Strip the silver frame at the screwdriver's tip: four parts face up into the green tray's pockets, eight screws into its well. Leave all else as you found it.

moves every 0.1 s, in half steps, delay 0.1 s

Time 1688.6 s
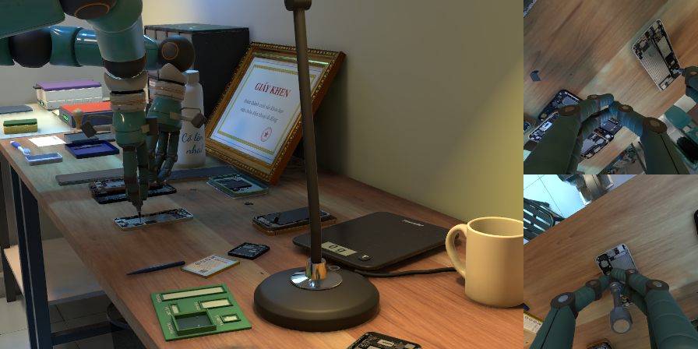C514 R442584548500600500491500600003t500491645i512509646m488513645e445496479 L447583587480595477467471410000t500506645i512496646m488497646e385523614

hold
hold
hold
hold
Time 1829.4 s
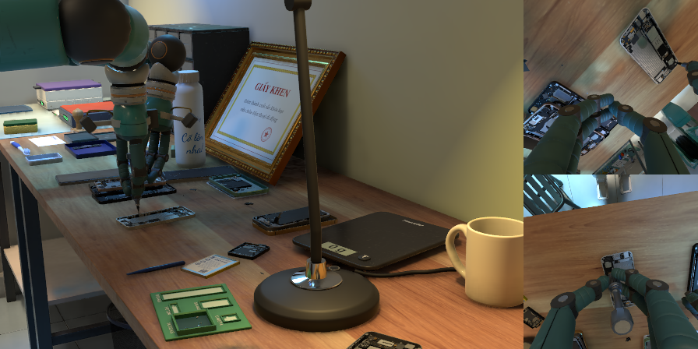C514 R442581549500600500453500588003t500491645i512509646m488513645e447510475 L443583586480595477467471410000t500506645i512496646m488497646e382523619

R504500499500394500500e500498500
R504500499500402500500
R502500500500438500500
hold
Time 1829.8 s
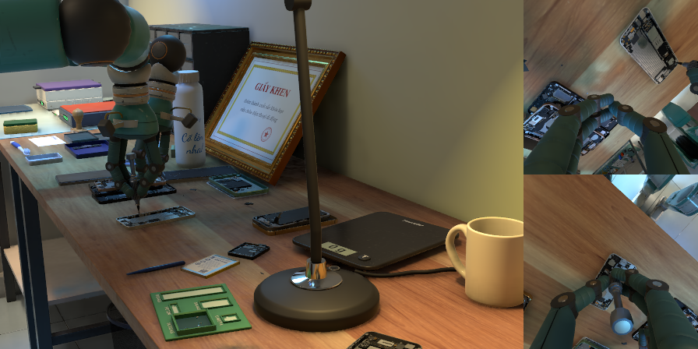C514 R443581548499600500403500526003t500491645i512509646m488513645e447510475 L442583586480595477467471410000t500506645i512496646m488497646e382523619

R500500500500496498500t500518491i500492497m500479491
Rt500514493i500495498m500482492
R500500500500500500500
hold
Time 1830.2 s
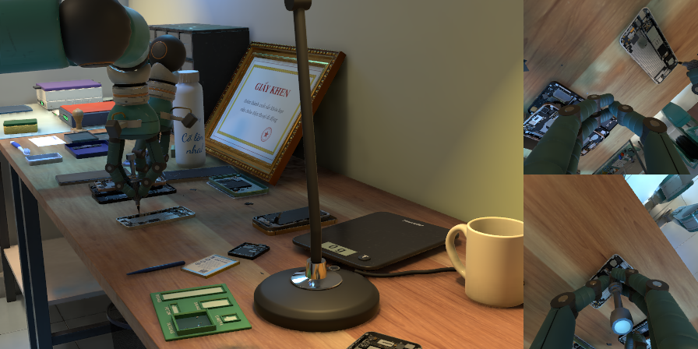C514 R443581548500600500402500522004t500491645i512509646m488513646e447510475 L443583586480595477467471410000t500506645i512496646m488497646e382523619

hold
hold
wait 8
R498500500500544500500
R496500501500586500500
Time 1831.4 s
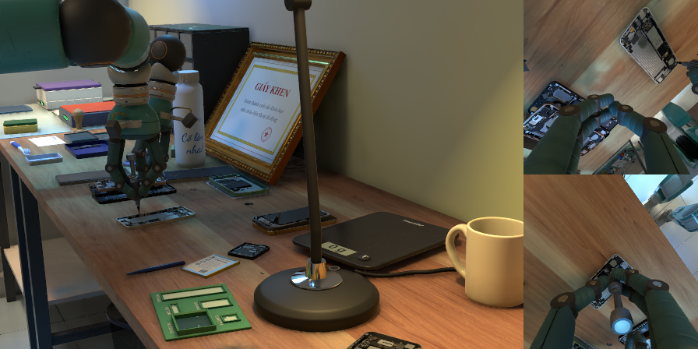C514 R443581548500600500403500525004t500490645i512509646m488513645e447511475 L443583586480595477467471410000t500506645i512496646m488497646e382523619

R496500501500604500500t500515493i500494498e500496500
R496500501500604500500t500518491i500492497m500480491
R496498501500606500500t500520490i500490496m500478490e499490504
R496498503500606500500t500521489i500489495m500478489
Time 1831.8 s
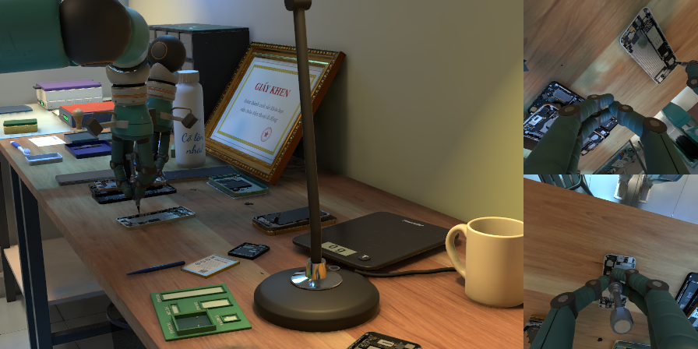C514 R443582548500600500447500585003t500491645i512509646m488513645e447510475 L442583586480595477467471410000t500506645i512496646m488497646e382523619

R496498503500606500500
R496502503500606500500
R499500504502606500500e499496506
R499500504502606500500
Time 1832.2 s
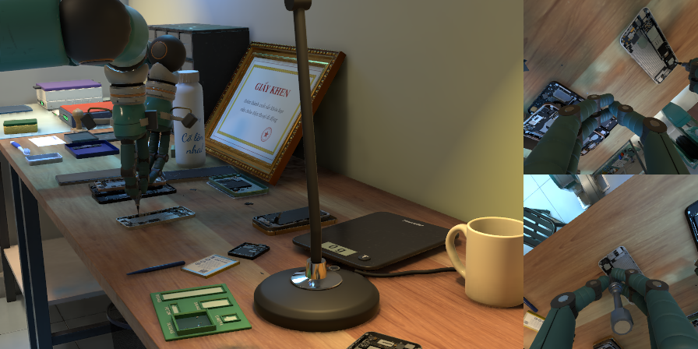C514 R442582549500600499522501598003t500491645i512509646m488513645e447509476 L443583586480595477467471410000t500506645i512496646m488497646e382523619

R501498504500606500500
R501500504500606500500
R503500504500606500500e499492506
R501500504500604500500
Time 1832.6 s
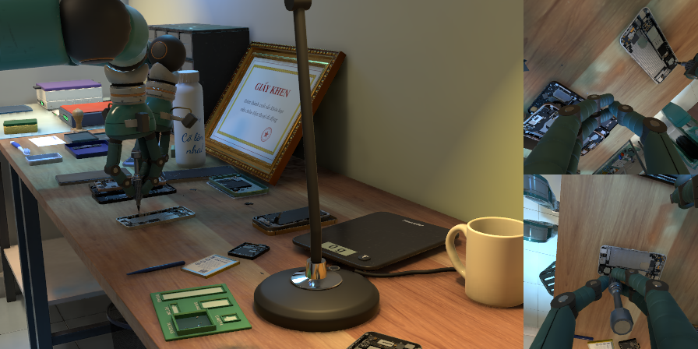C514 R442581550500600500584500554003t500491645i512509646m488513645e447509477 L443583586480595477467471410000t500506645i512496646m488497646e382523619

R503498504500604500500
R502500502500606500500
R504500501500606500500e500496500
R504500501500606500500
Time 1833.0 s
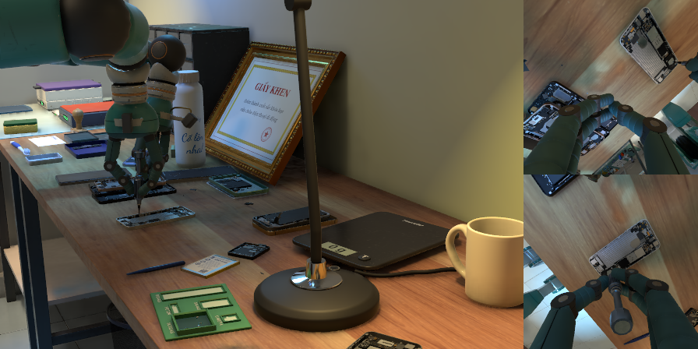C514 R442581551499600500598500480003t500491645i512509646m488513645e447508478 L443583586480595477467471410000t500506645i512496646m488497646e382523619

R504500501500606498500
R504500499500598498500e500496498
R500506500500562500500
R498512500500524500500
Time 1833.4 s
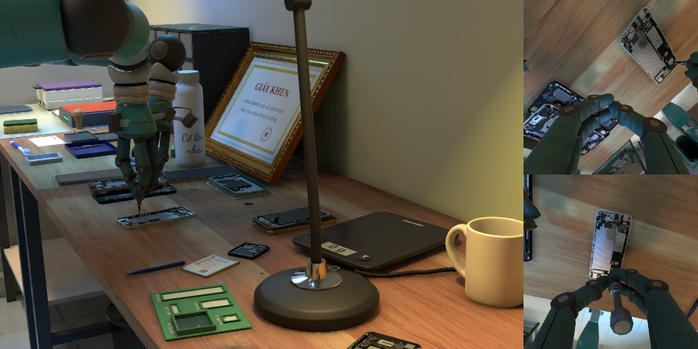C514 R443582551500600500560500420003t500491645i512509646m488513645e447508478 L443583586480595477467471410000t500506645i512496646m488497646e382523619

R498516500t500518490i500492496m500479490
R500512500t500514493i500495498m500482492
hold
R500504498
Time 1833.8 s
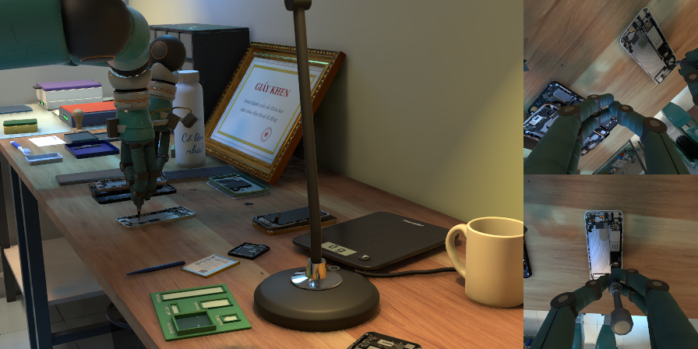C514 R443584551500600499556500417003t500491645i512509646m488513645e447509478 L443583586480595477467471410000t500506645i512496646m488497646e382523619

R500504500
R500506500
Rt500516492i500493497m500481492
Rt500519490i500491496m500479490
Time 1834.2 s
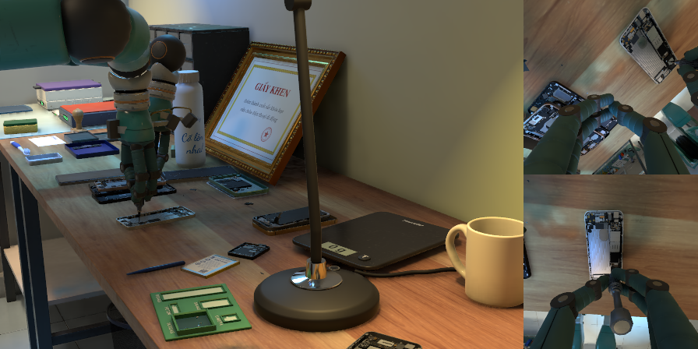C514 R443584551500600500556500417004t500490645i512509646m488513645e447509478 L442583586480595477467471410000t500506645i512496646m488497646e382523619

Rt500521489i500489496m500478490
hold
hold
Rm500478489
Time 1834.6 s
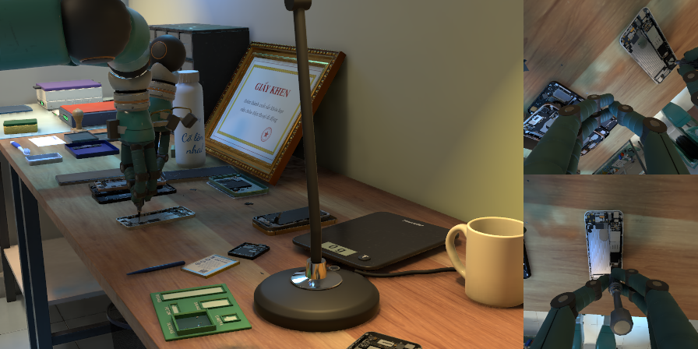C514 R443584551500600500556500417003t500491645i512509646m488513645e447509478 L442583586480595477467471410000t500506645i512496646m488497646e382523619

hold
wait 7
R500502498
R500498498
hold
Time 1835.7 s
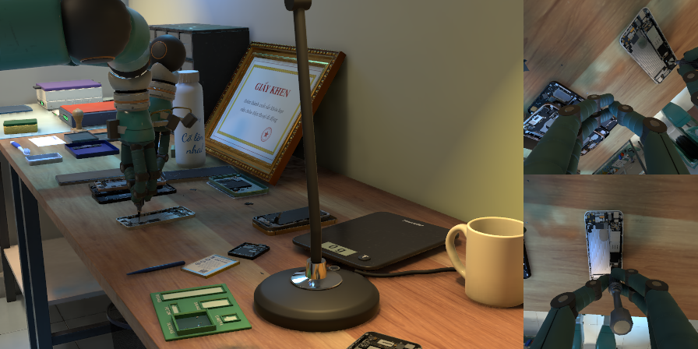C514 R443584551500600499556500417003t500491645i512509646m488513645e447509478 L442583586480595477467471410000t500506645i512496646m488497646e382523619

Rt500518491i500492496m500480491
R500502500t500514494i500495498m500483493
hold
R500504500t500514493
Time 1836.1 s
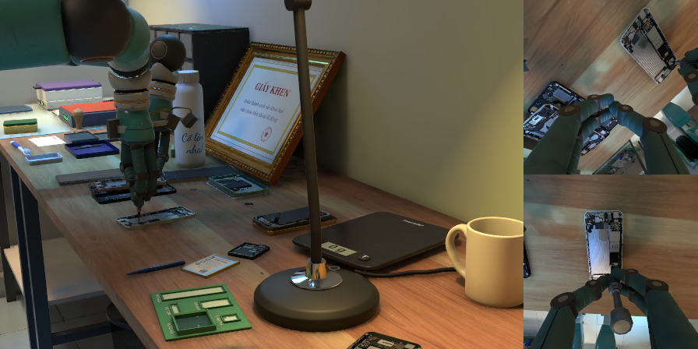C514 R443584551500600500556500417004t500490645i512509646m488513645e447509478 L443583586480595477467471410000t500506645i512496646m488497646e382523619

R500506500t500515493
Rt500516492i500494497m500482492
Rt500518491i500492496m500480491
Rt500520489i500490495m500479490
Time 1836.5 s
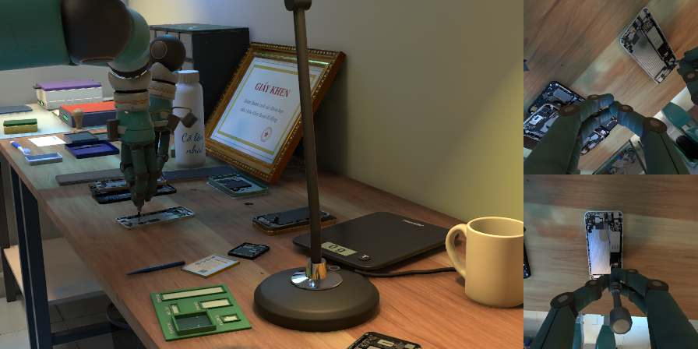C514 R443584551500600500556500417004t500490645i512509646m488513645e447509478 L442583586480595477467471410000t500506645i512496646m488497646e382523619

Rt500521489m500478490
hold
hold
hold
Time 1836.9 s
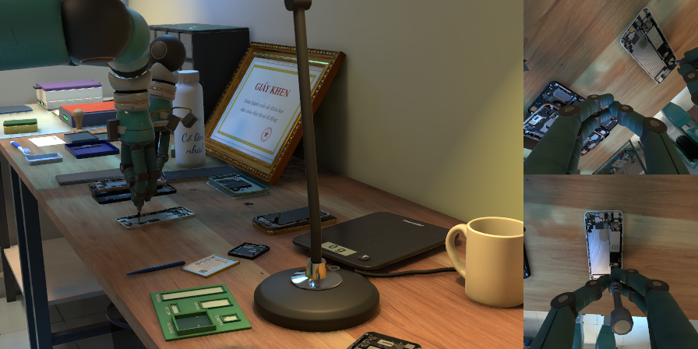C514 R443584551500600500556500417003t500491645i512509646m488513645e447509478 L442583586480595477467471410000t500506645i512496646m488497646e382523619

hold
hold
hold
hold
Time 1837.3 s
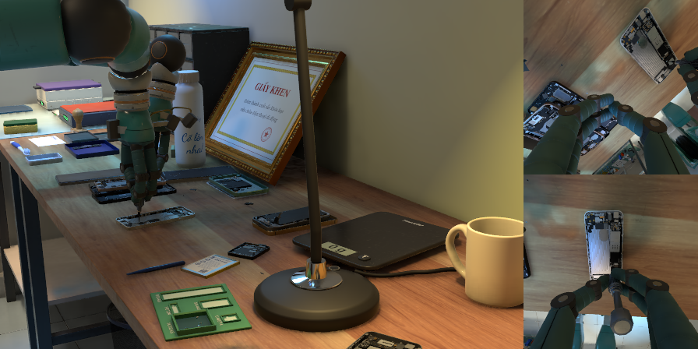C514 R443584551500600500556500417003t500491645i512509646m488513645e447509478 L442583586480595477467471410000t500506645i512496646m488497646e382523619

hold
hold
hold
R500502498
R500498498
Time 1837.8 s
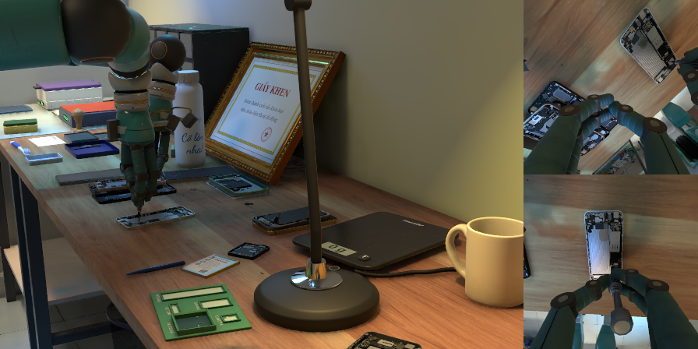C514 R443584551500600500556500417003t500491645i512509646m488513645e447509478 L442583586480595477467471410000t500506645i512496646m488497646e382523619

hold
Rt500518491i500492497m500480491
R500500500t500514493i500495498m500483492
R500502500
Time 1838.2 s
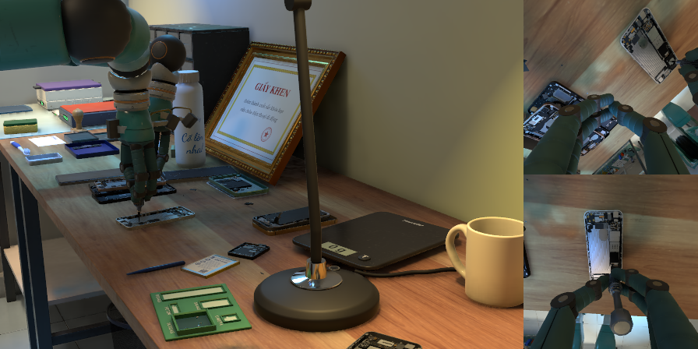C514 R443584550500600499556500417003t500491645i512509646m488513645e447509478 L443583586480595477467471410000t500506645i512496646m488497646e382523619

R500504500
R500504500m500483493
Rt500515492i500494497m500482492
R500504500t500518491i500492496m500480491
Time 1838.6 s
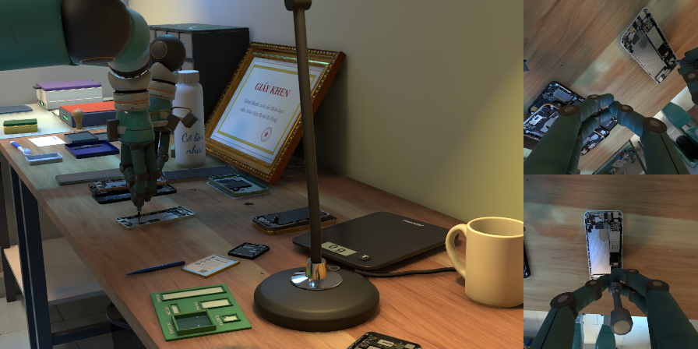C514 R443584550500600500556500417004t500490645i512509646m488513645e447509478 L442583586480595477467471410000t500506645i512496646m488497646e382523619

Rt500520490i500490496m500479490
Rt500521489m500478490
hold
hold
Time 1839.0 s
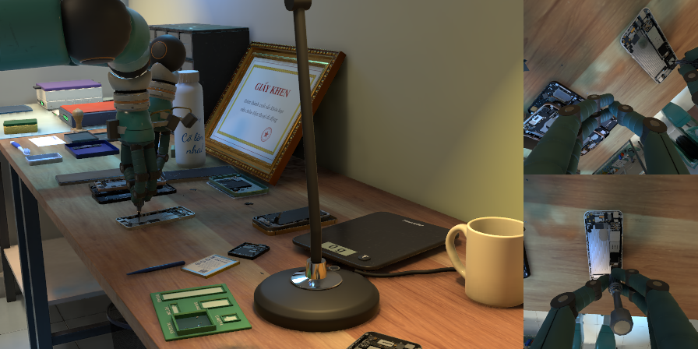C514 R443584550500600500556500417003t500491645i512509646m488513645e447510478 L442583586480595477467471410000t500506645i512496646m488497646e382523619

hold
hold
hold
hold
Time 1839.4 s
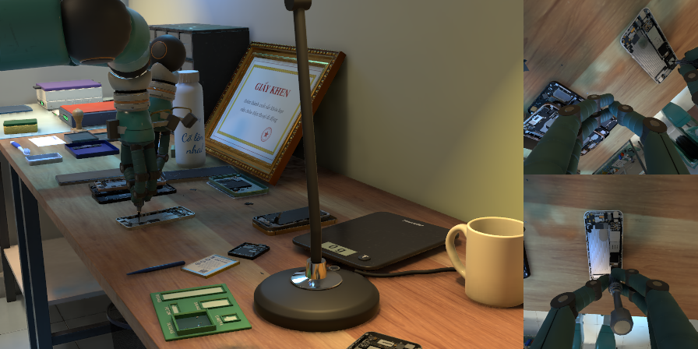C514 R443584550500600500556500417003t500491645i512509646m488513645e447510478 L442583586480595477467471410000t500506645i512496646m488497646e382523619

hold
hold
hold
hold
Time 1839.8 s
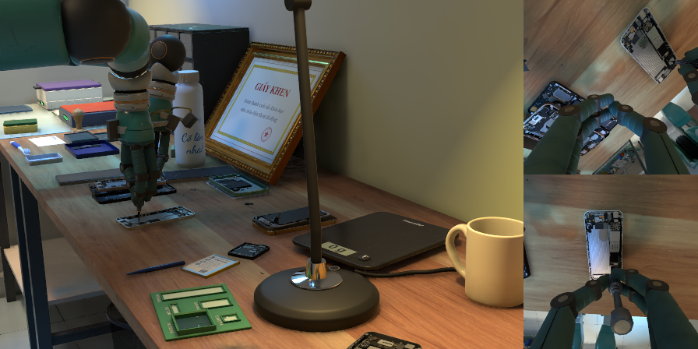C514 R443584550500600500556500417003t500491645i512509646m488513645e447510478 L442583586480595477467471410000t500506645i512496646m488497646e382523619

R500504500500470500500
R498504500500440500500e500498500
R496504501500416500500
R496504501500402500500
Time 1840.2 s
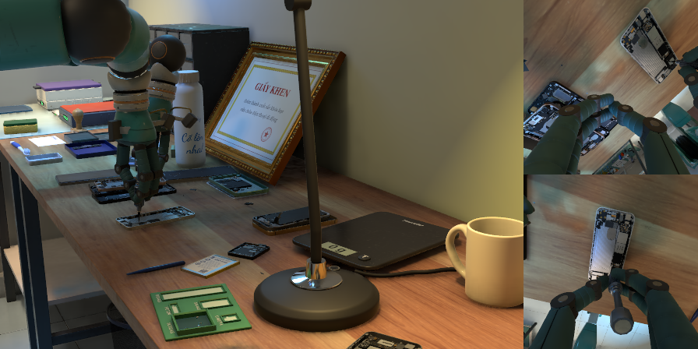C514 R443584551500600500583500444003t500491645i512509646m488513645e447509478 L442583586480595477467471410000t500506645i512496646m488497646e382523619

R496504499500396500500e500502500
R498504498500396500500
R498504498500396500500
R497504496498394500500
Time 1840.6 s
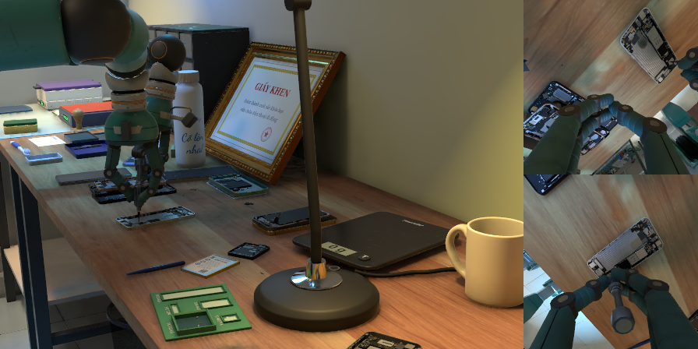C514 R442584550500600500599500515003t500491645i512509646m488513645e447510478 L442583586480595477467471410000t500506645i512496646m488497646e382523619

R497504496498394500500e500500500
R497504496500402502500
R499504496500438500500
R500504498500476500500
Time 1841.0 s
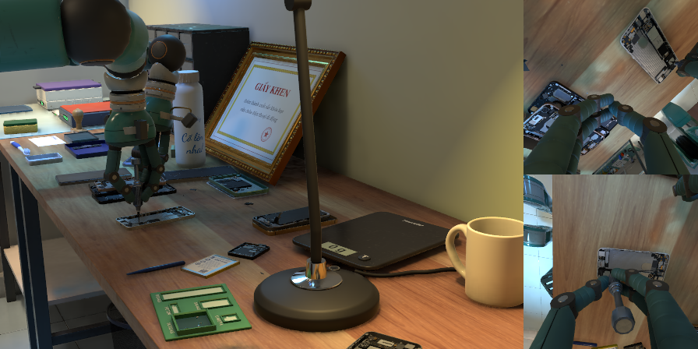C514 R441584550500600500570500571003t500491645i512509646m488513645e447510477 L442583586480595477467471410000t500506645i512496646m488497646e382523619

hold
hold
hold
hold
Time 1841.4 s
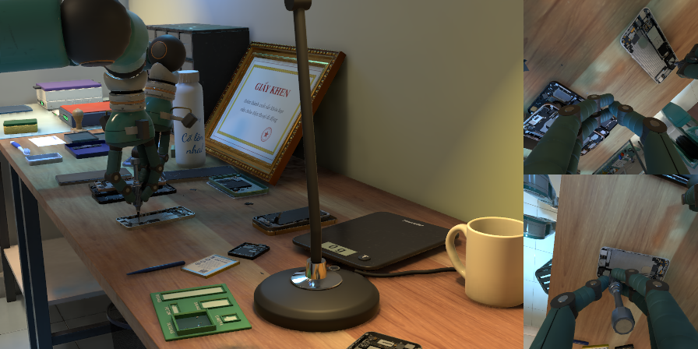C514 R441584550500600500568500573003t500491645i512509646m488513645e447510477 L442583586480595477467471410000t500506645i512496646m488497646e382523619

hold
hold
hold
hold
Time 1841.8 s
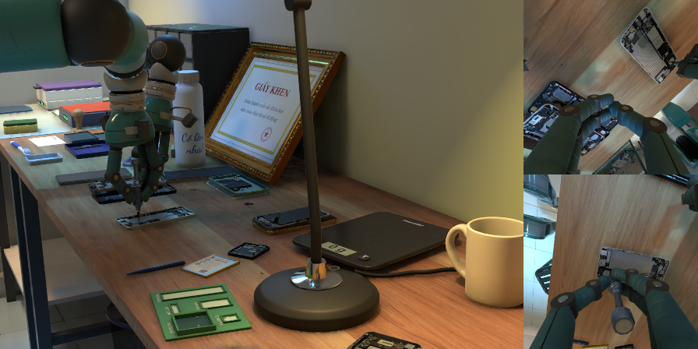C514 R441584550500600500568500573003t500491645i512509646m488513645e447510477 L442583586480595477467471410000t500506645i512496646m488497646e382523619

hold
hold
hold
R500502500
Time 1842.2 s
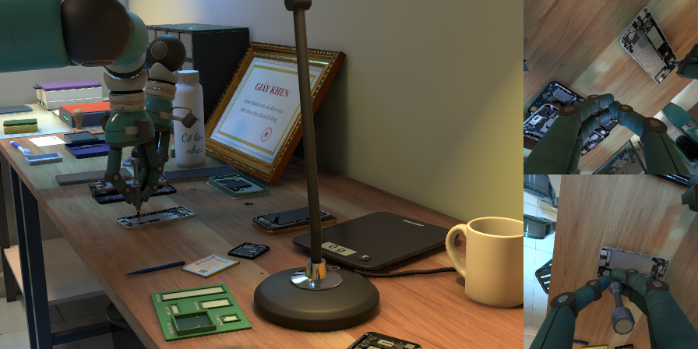C514 R441584550500600500568500573003t500491645i512509646m488513645e447510477 L442583586480595477467471410000t500506645i512496646m488497646e382523619

R502498500
hold
Rt500518491i500491497m500480491
R500500498t500514494i500495498m500483493
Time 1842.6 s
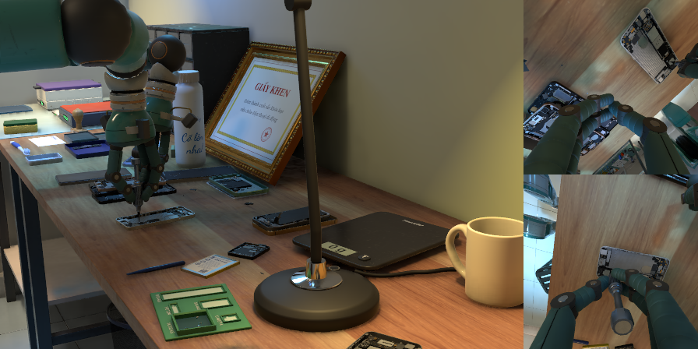C514 R442584550500600500569500573003t500491645i512509646m488513645e447510477 L443583586480595477467471410000t500506645i512496646m488497646e382523619

R500502498
R500504500t500514493
hold
Rt500517492i500493497m500481492
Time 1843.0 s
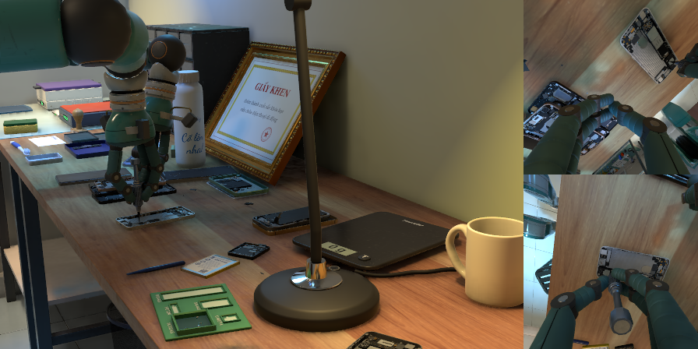C514 R442584550500600500569500573004t500490645i512509646m488513645e447510477 L442583586480595477467471410000t500506645i512496646m488497646e382523619

Rt500519490i500491496m500479490
Rt500521489i500489495m500478489
hold
hold
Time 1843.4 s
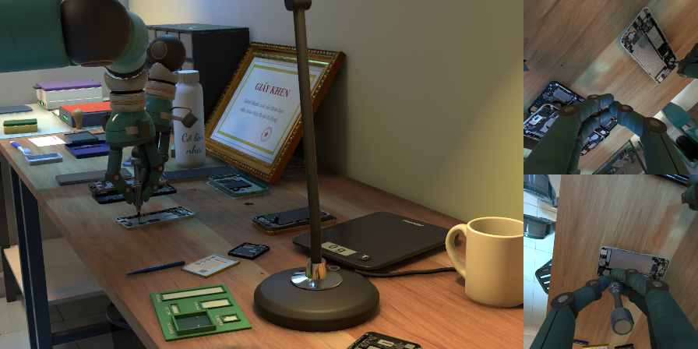C514 R442584550500600500569500573003t500491645i512509646m488513645e447510477 L442583586480595477467471410000t500506645i512496646m488497646e382523619

hold
hold
hold
R500504500
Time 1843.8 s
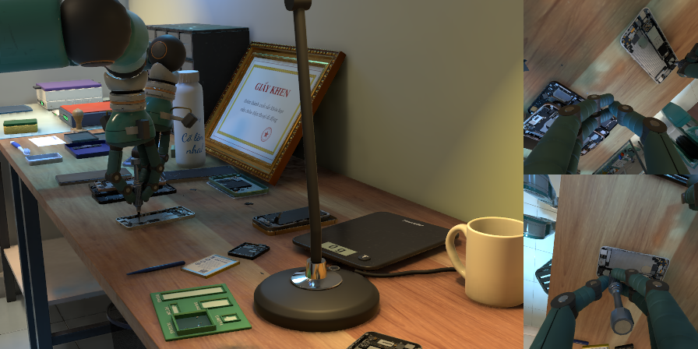C514 R442584550500600500569500573003t500491645i512509646m488513645e447510477 L442583586480595477467471410000t500506645i512496646m488497646e382523619

hold
hold
hold
hold
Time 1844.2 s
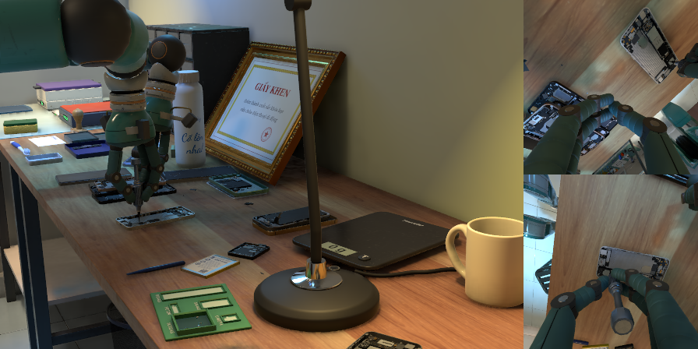C514 R442584550500600500569500573003t500491645i512509646m488513645e447510477 L442583586480595477467471410000t500506645i512496646m488497646e382523619

hold
R500500498
R500498498
hold
